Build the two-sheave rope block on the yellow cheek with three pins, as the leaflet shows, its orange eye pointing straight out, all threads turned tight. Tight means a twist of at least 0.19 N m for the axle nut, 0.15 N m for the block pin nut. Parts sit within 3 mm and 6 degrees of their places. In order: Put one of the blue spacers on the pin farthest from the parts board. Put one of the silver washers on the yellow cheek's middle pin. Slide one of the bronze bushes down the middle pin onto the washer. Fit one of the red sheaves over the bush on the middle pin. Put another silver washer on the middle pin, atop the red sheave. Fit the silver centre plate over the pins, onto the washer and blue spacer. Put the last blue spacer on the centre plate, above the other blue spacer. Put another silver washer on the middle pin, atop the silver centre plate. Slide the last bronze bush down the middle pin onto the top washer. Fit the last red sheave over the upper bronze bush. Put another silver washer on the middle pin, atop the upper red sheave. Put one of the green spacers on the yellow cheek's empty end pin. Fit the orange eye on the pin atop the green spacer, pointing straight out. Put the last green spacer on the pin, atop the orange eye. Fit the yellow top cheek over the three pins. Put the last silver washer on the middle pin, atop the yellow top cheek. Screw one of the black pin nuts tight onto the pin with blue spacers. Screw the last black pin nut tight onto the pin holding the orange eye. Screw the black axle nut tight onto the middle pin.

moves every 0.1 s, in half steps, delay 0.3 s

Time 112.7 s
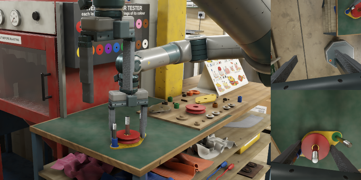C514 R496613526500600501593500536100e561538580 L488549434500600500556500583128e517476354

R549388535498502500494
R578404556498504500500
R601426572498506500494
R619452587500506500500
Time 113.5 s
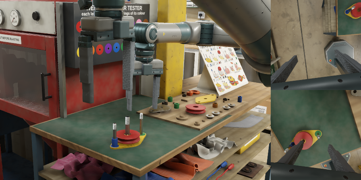C514 R510588537499600500594501534085e572524596 L488549434500600500556500583128e517476354

R642502604498508498494e646500586
R642502604500508498500
R643502602500508498494
R639506599500508498500
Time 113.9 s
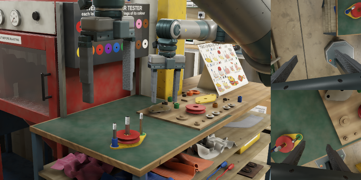C514 R534586554499600500596501529065e598524616 L488549434500600500556500583128e517477354

R635512598500508498494
R630522593500508498500
R623534588500508498497e660518524
R606552577e640522512
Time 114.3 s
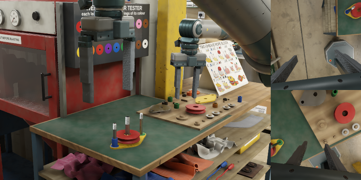C514 R555587571499600500597501525053e625524627 L488549434500600500556500583128e517477354

R589568562500506498500e619524504 Le495498503
R562572543
R536564525
R516542511
